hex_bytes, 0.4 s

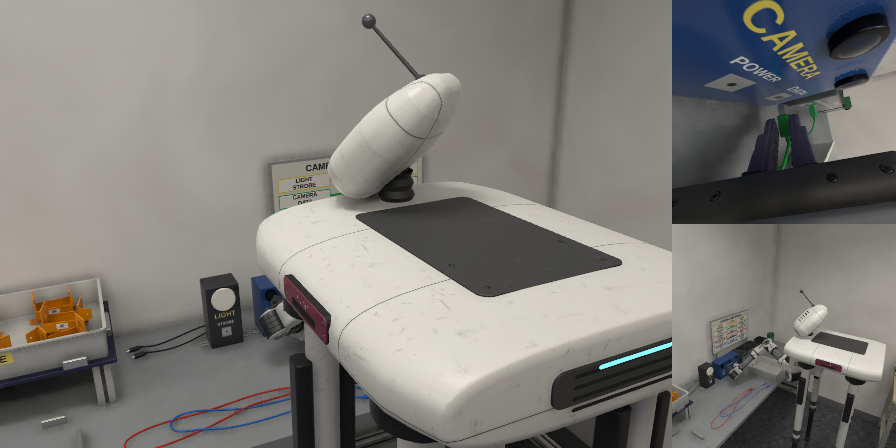R -54 784 1535, 56 28 78, 28 -95 14, 14. Base. Camera 838, -1 32 95, 100 3 0

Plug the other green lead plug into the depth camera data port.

8207DC839800800800E8B800800800
